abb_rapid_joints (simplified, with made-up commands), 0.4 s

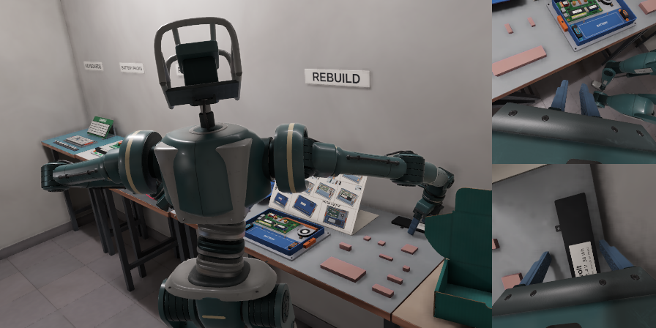R joints 51 67 -75 45 -62 63 -91, 436 -584 17, 20 28 -94, 82 -57 0, 92. L joints 13 82 -41 123 -81 41 -52, 339 236 111, 17 -61 -77, -96 -27 0, 23. Torso joints 449. Base. Camera -1007 -362 811, 91 24 -34, 21 -97 -11
T_ROB_R: MoveAbsJ [50.6,67.4,-75.3,44.9,-61.7,62.9,-91.0], v10, fine, tool0;
T_ROB_R: g_MoveTo 91.7;
T_ROB_L: MoveAbsJ [12.8,82.3,-41.0,123.4,-80.6,41.4,-52.2], v10, fine, tool0;
T_ROB_L: g_MoveTo 23.4;
Set_torso [449.0];
Set_base [0.0,0.0,0.0];

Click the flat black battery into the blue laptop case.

T_ROB_R: g_MoveTo 53.5;
Set_base [0.0,0.2,0.0];
